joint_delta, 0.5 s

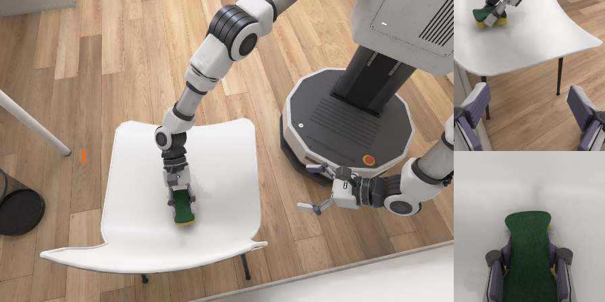R joints 88 15 47 86 -44 53, 779 -290 479, 59 56 -59, 69 -73 1, 39. L joints 115 -18 99 112 -58 19, 567 -41 578, 21 -81 -54, -97 -25 0, 96. Torso joints 359. Camera 871 -80 1247, -38 -25 -89, -55 84 0

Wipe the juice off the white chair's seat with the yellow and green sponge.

R438527376488510597496 L499500499499501501500
